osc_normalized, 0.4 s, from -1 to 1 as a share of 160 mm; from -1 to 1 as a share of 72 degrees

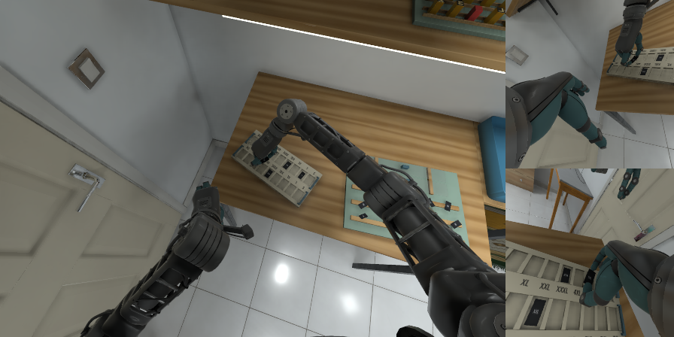R 531 -146 58, 0 0 -100, -33 94 0, 19, tips 17 23 107, 17 69 108, 6 45 63, -10 42 56. L 368 47 179, 0 0 -100, -100 0 0, 96, tips 15 12 123, 21 -106 124, 4 -106 125, -13 -107 122. Base. Head -15 66. Camera 217 -16 757, 39 -11 -92, -27 -96 0

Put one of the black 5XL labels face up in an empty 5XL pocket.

[0.088, 0.141, -0.140, 0.004, -0.002, 0.187, 0.92, 0.000, 0.000, 0.000, 0.000, 0.000, 0.000, 0.000, 0.000, 0.000, 0.000, 0.000, 0.000, 0.000, 0.000, 0.000, 0.000, 0.000, 0.000, -1.00, 0.000, 0.000, 0.000, 0.000, 0.000, 0.000, 0.000, 0.000, 0.000, 0.000, 0.000, 0.000, 0.000, 0.000, 0.000, 0.000, 0.000]
